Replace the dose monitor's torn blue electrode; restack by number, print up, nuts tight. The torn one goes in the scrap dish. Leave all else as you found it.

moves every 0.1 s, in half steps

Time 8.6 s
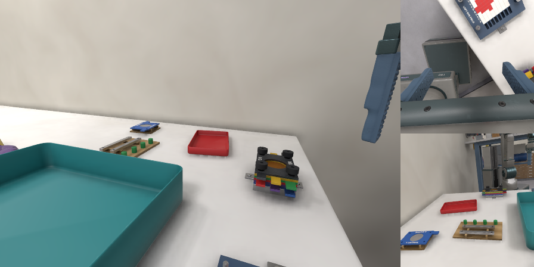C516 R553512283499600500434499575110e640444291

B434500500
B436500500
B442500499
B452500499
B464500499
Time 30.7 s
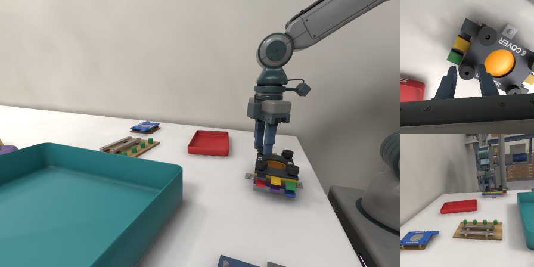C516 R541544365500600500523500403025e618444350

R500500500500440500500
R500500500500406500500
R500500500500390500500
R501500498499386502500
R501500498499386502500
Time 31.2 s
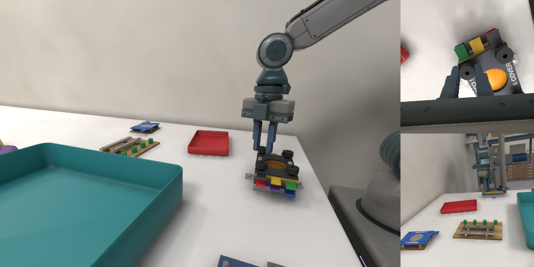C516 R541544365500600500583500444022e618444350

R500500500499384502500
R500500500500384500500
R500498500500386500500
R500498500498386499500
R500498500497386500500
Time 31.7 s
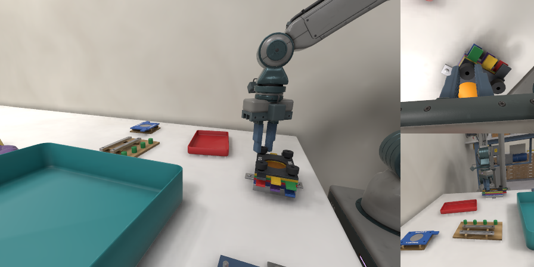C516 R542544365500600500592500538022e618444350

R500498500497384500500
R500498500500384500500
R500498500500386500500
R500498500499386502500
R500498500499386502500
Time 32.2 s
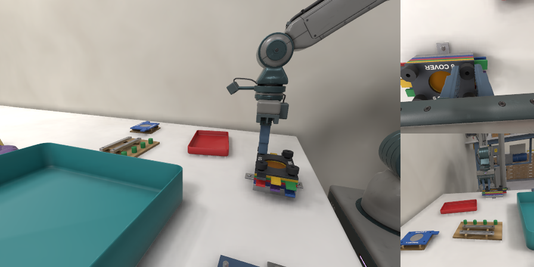C516 R542544365500600500519500598022e618444350

R500498500497384500500
R500498500497384500500
R500498500497386500500
R500498500499386502500
R500498500499386502500
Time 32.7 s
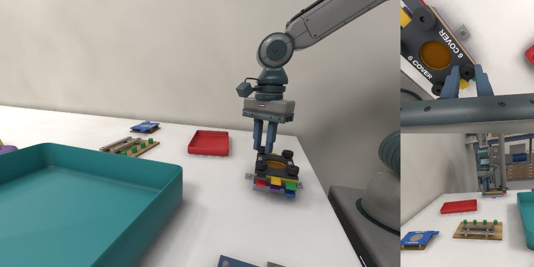C516 R542543365500600500428500569022e618444350

R500498500497384500500
R500498500498384499500
R500498500500386500500
R500498500500386500500
R500498500500386500500
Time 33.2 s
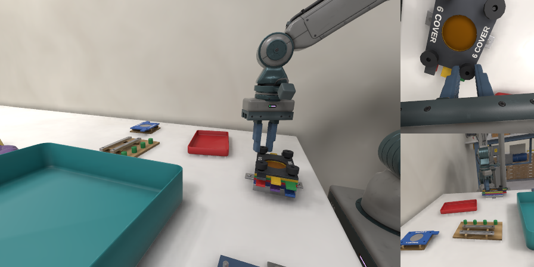C516 R541543365500600500403500478022e618444350

R500498500497384500500
R500498500497394500500
R500498500500412500500
R500498500500442500500
R500498500500472500500
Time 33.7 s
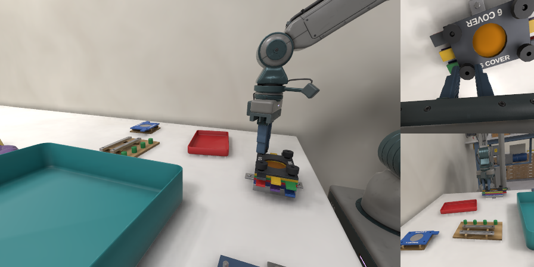C516 R541543365500600500449500414022e618444350

hold
hold
R500498500500526500511
R500498500500554500500
R501500498500584500500
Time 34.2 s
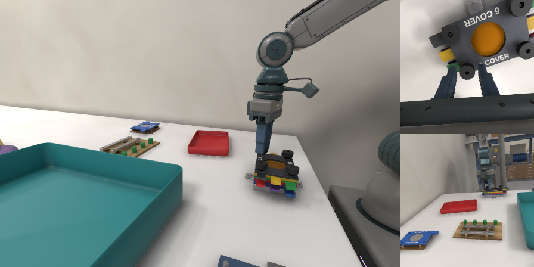C516 R541543365500600500438500422033e618444350

R500500500500602500500
R500500500500612500500
R500500500501614498500
R500500500501614498500
R500500500501614498500
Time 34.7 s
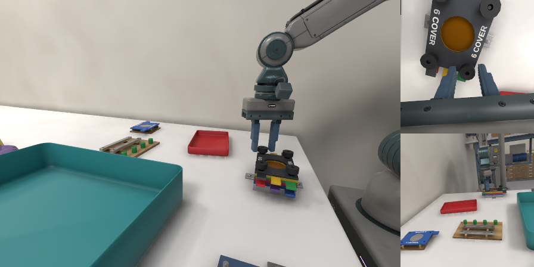C516 R542543365500600500400500494033e618444350

R500500500500616500500
R500500500500616500500
R500500500500616500500
R502500501501614498500
R500500500501614498500
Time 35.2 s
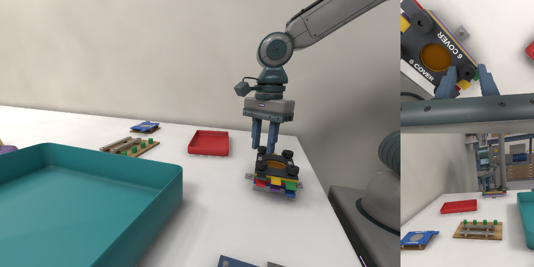C516 R542543365500600500449500586033e618444350

R500500500501612498500
R500500500500596500500
R500500500500570500483
R500500500500518500500
R500500500500466500500
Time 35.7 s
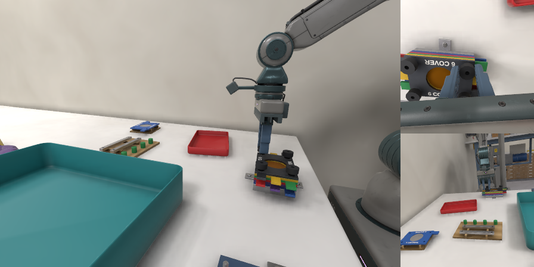C516 R542543365500600500513500599024e618444350

R500500500500420500500
R500498500500396500500
R498498499500386500500
R498498499499386502500
R498498499499386502500
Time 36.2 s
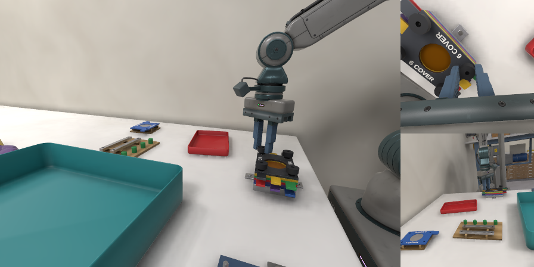C516 R542543365500600500435500576024e618444350

R500498497499386502500
R500498497499384502500
R500498497499384502500
R500498497497386500500
R500496497497386500500
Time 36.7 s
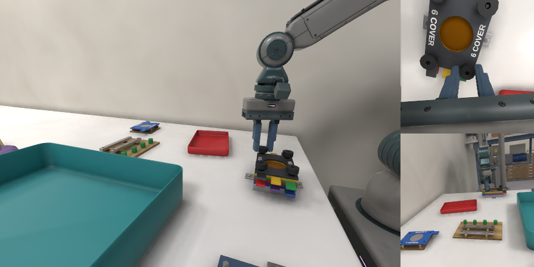C516 R541543365500600500401500487024e618444350

R500496497497386500500
R500498500499388502500
R500500500500404500500
R501500498500424500500
R500500500500456500500
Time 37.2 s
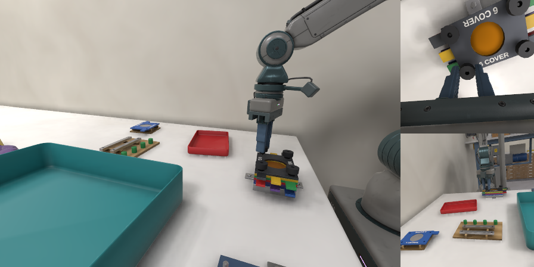C516 R541543365500600500446500416024e618444350

hold
hold
hold
hold
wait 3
R500490500500522500500
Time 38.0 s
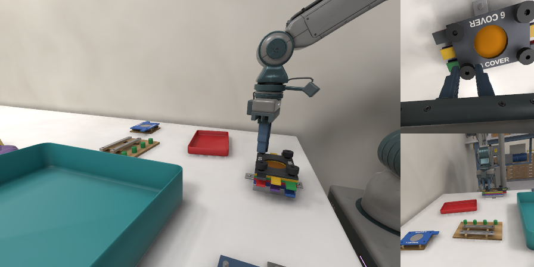C516 R541543365500600500452500412024e618444350

R500478500500550500500
R500474500500584500500
R502480501500610500500
R504490511500624500500
R510496525501626498500
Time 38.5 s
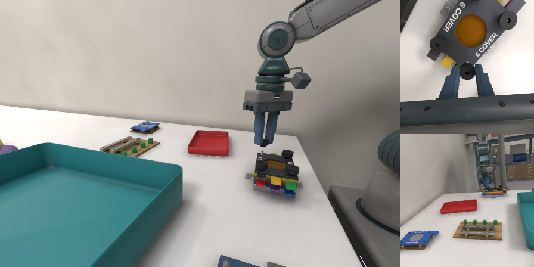C516 R542538366500600500410500457024e621444349

R519500545501626498500
R525504559501626498500
R526518565500628500500
R524536561500628500500
R519554543501628498500
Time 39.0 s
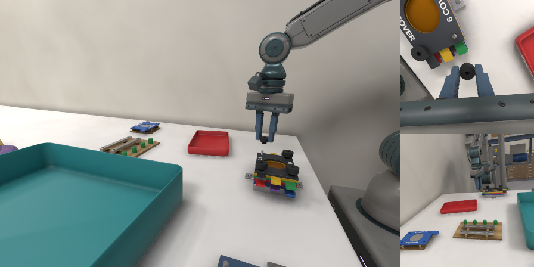C516 R547542380500600499428500570024e620444351

R512562526501626498500
R505558510501626498500
R503548503501622498500
R500532500500602500500
R500520500500574500500
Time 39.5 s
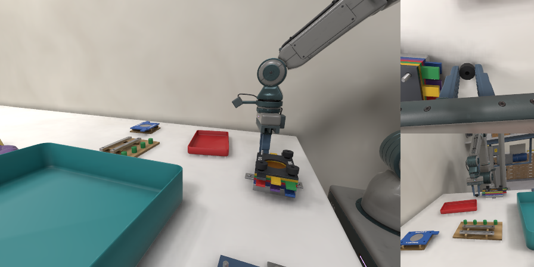C516 R549554383500600500516500599024e614445354

R500508500500540500500
R500502500500516500515
hold
hold
hold
hold
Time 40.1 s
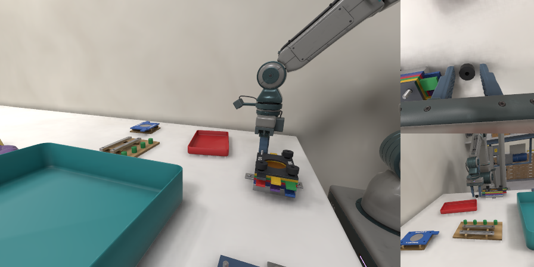C516 R549556383500600499541501591039e613445354

R500500500
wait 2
R500486500500522500500
R500468500501548498500
R500446500501580498500
R501432496501604498500
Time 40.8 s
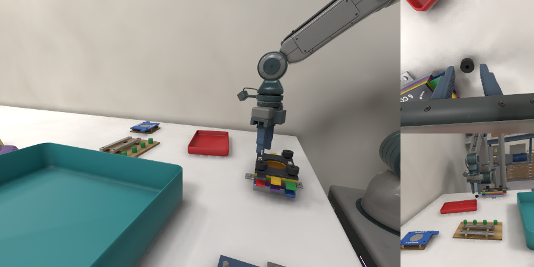C516 R549548383500600500572500569039e616444353

R507426477500620500500
R514432454500624500500
R522452426501624498500
R529476409501624498500
R528496413501624498500
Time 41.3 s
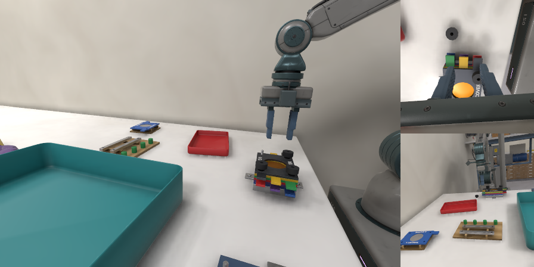C516 R554536367500600500595500470039e630444345

R521508433500624500500
R510528464500624500500
R505542486500620500500
R501540496500598500500
R500528500500572500500
